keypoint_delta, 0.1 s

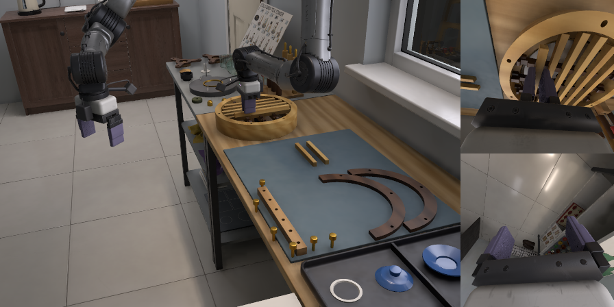R -341 471 1024, 0 100 0, 83 0 -56, 94. L 38 576 1422, 0 100 0, -27 0 96, 11. Base. Camera 669, -2 46 89, 100 4 0

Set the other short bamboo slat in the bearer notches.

R500500500 L501501500504500491498500511 B500500500
